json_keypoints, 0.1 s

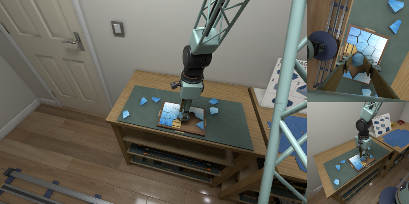R 558 187 76, 0 -2 -100, 98 18 -1, 48. Camera 57 230 674, 66 17 -73, 25 -97 0
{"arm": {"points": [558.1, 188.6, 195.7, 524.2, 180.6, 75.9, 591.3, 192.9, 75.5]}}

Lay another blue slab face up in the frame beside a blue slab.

{"arm": {"points": [557.8, 187.0, 192.7, 527.0, 181.2, 72.8, 588.5, 192.3, 72.7]}}
